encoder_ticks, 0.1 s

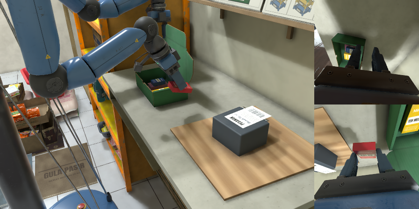R joints -5 -9 119 -8 -83 14, 469 -208 994, 45 -9 -89, 17 99 -1, 48. L joints -2 35 70 13 -110 -93, 613 150 1043, -10 -20 -97, 98 -16 -7, 31. Torso joints 822. Base. Camera -18 -949 1401, 41 77 -48, 86 -50 -6
1986,1944,3397,1963,1100,2209,48,2024,2449,2848,2191,792,992,31,822,0,0,2048

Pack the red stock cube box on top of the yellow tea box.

1869,1976,3365,1919,1080,2321,47,2024,2450,2845,2191,793,991,31,822,0,0,2048
